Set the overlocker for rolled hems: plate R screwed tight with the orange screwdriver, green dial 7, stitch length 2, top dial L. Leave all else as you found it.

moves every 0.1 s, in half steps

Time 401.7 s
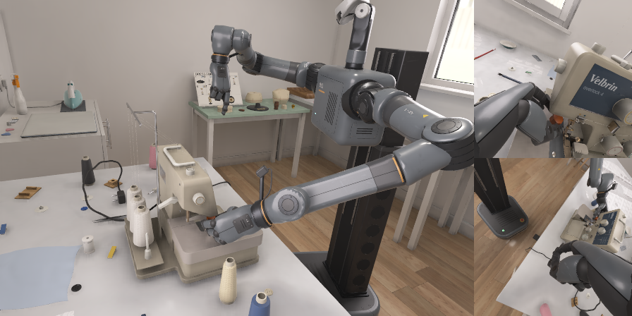C522 R484558534471583548526555421000t535577595i530610621m506540565r487538560e520531608 L491611412449553568572482567007t516471623i525441625m506455564r486457557e616548400

L520492492499478502500e558578522
L526496493500472500500e567598537
L531498491500466500500e565606549
L533498492500466500500
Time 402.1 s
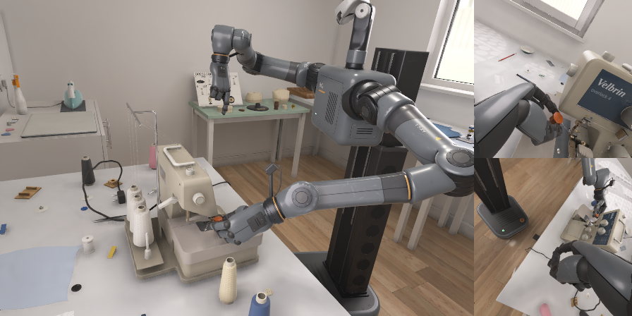C522 R485558534471583548526555421000t535577595i530610621m506540565r487538560e520531608 L496610409437553557557482580007t516471623i525441625m506455564r486457557e629567407

L522498495500476500500
L507498499499490502500
hold
hold
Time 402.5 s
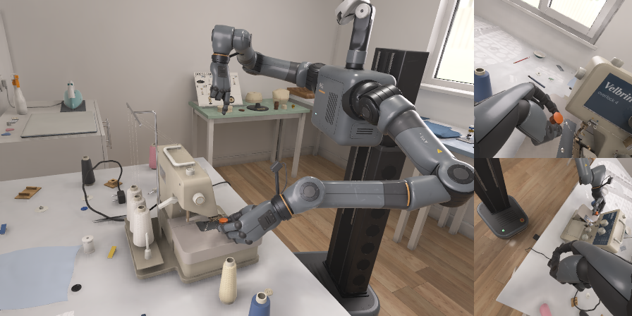C522 R485558534471583548526555421000t535577595i530610621m506540565r487538560e520531608 L498609408431553549547483586007t516471623i525441625m506455564r486457557e634575412

hold
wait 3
L499500502
hold
hold
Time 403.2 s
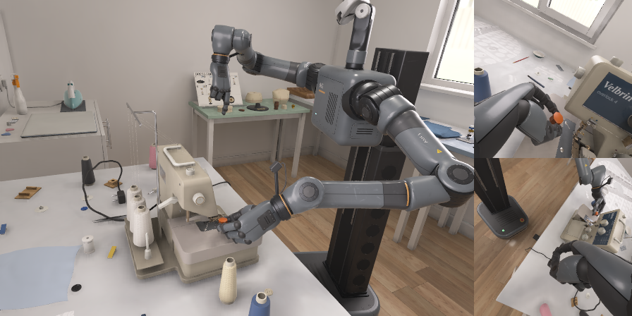C522 R485558534471583548526555421000t535577595i530610621m506540565r487538560e520531608 L498610408431553549548483586007t516471623i525441625m506455564r486457557e633575412

L488500507501500503500
L474500512500500504500
L467500513500500504500
L467502513500500504500
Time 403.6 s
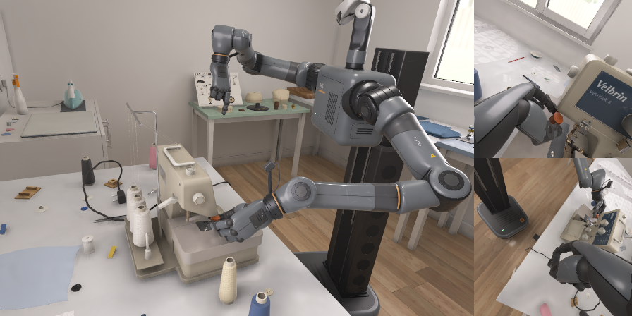C522 R485558534471583548526555421000t535577595i530610621m506540565r487538560e520531608 L493609410429551549548484586007t516471623i525441625m506455564r486457557e630579413

L471502515
L472502516
L480502513
L489502508
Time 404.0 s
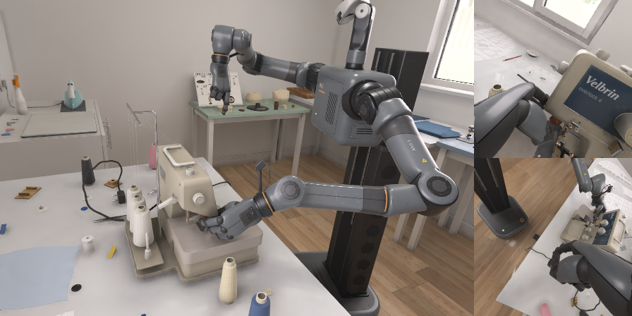C522 R485558534471583548526555421000t535577595i530610621m506540565r487538560e520531608 L488610413429550549549484586007t516471623i525441625m506455564r486457557e624584414

L496506505
L499508502
L498508499
L496506498500506500500
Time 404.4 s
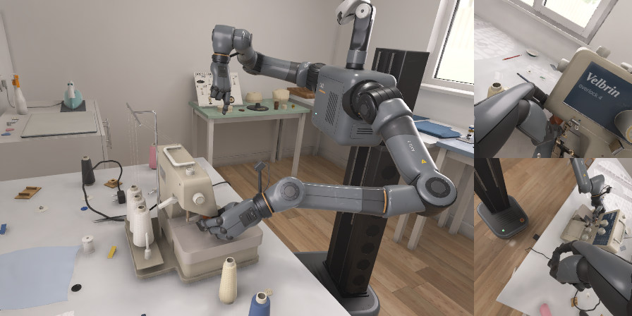C522 R485558534471583548526555421000t535577595i530610621m506540565r487538560e520531608 L488611414429550550549484586007t516472623i525441625m506455564r486457557e624585415

L495506497500520500500
L494506495500532500500
L493504497500538500500
L495504497500538500500
